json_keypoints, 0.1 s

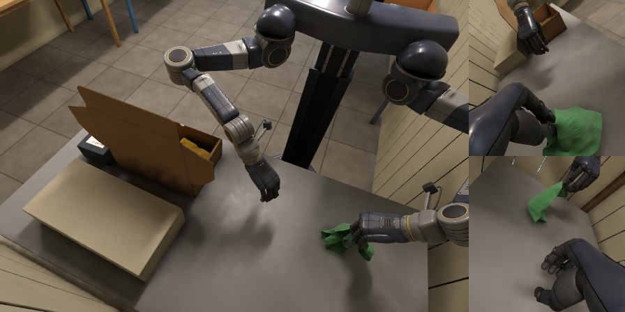R 430 -74 899, 0 0 -100, 34 94 0, 30, tips 15 24 125, 21 69 125, 4 70 126, -13 70 122, -27 72 109. L 477 225 942, -1 0 -100, -8 100 0, 0, tips 13 -39 124, 22 -49 125, 5 -51 125, -13 -47 122, -28 -49 110. Base. Camera 858 -24 1642, -55 -21 -81, -40 92 4
{"right": {"points": [430.4, -74.0, 1018.9, 421.7, -97.6, 899.0, 438.7, -50.5, 898.9], "thumb": [15.0, 24.4, 124.6], "index": [21.3, 69.3, 125.4], "middle": [4.1, 69.7, 125.7], "ring": [-12.8, 70.0, 121.9], "little": [-27.3, 71.5, 109.3]}, "left": {"points": [478.2, 225.3, 1061.6, 476.3, 234.9, 941.6, 477.9, 214.9, 941.7], "thumb": [12.8, -39.0, 124.4], "index": [21.7, -49.0, 125.3], "middle": [5.4, -50.6, 125.1], "ring": [-12.7, -46.9, 121.7], "little": [-27.8, -48.7, 109.6]}, "base": [0.0, 0.0, 0.000]}

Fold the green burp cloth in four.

{"right": {"points": [430.4, -74.2, 1018.5, 421.7, -98.0, 898.5, 438.8, -50.6, 898.4], "thumb": [15.1, 24.8, 124.6], "index": [21.3, 69.3, 126.1], "little": [-27.3, 71.7, 109.3]}, "left": {"points": [477.7, 225.1, 1081.0, 476.1, 234.7, 961.0, 477.7, 214.8, 961.0], "thumb": [20.0, -75.4, 105.1], "index": [18.2, -28.2, 115.0], "middle": [5.1, -41.1, 119.9], "ring": [-12.7, -47.6, 121.7]}, "base": [-0.1, -0.1, 0.000]}
